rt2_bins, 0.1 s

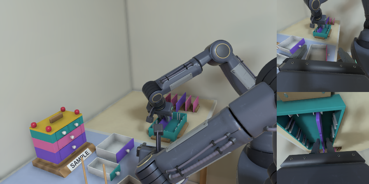R 502 -155 50, -6 -57 -82, 100 -9 -1, 21. L 419 177 118, 18 -92 -35, -98 -17 -8, 110. Base. Camera 256 737 530, 36 -87 -34, -93 -37 -6

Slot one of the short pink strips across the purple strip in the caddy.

0 128 128 139 128 128 128 206 128 128 128 128 128 128 0 128 128 128
